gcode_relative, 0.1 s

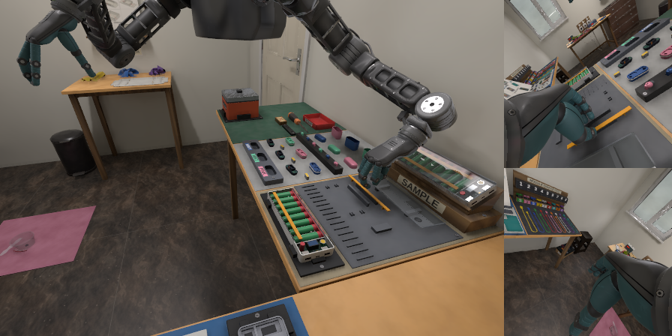R 529 -36 313, 0 0 -100, 100 0 0, 96, tips 15 -12 123, 21 106 124, 4 106 125, -13 107 122. L 44 582 48, 4 -2 -100, -86 51 -4, 15, tips 15 -31 124, 23 -61 125, 6 -62 125, -10 -40 66. Base. Camera 659 715 431, -61 -58 -53, -69 73 0

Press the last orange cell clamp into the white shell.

T2 G91 G1 X0.2 Y0.2 Z-0.9 A0.0 B0.0 C0.0 S15.9
